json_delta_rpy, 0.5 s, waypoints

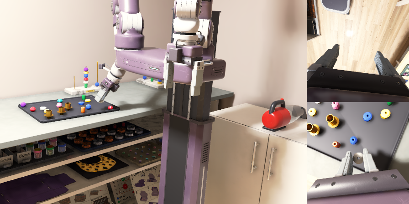R 67 -391 69, 25 -48 -84, -89 -45 -1, 30. L 324 365 308, 0 0 -100, 0 100 0, 94. Base. Camera 1077 1025 534, -67 -69 -26, -72 69 5

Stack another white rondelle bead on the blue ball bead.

{"right": {"position": {"x": -62.2, "y": -90.9, "z": 41.5}, "rotation": {"roll": 0.1, "pitch": -0.2, "yaw": -7.3}, "grip": 0.21}, "left": {"position": {"x": -0.2, "y": -0.1, "z": 0.1}}}
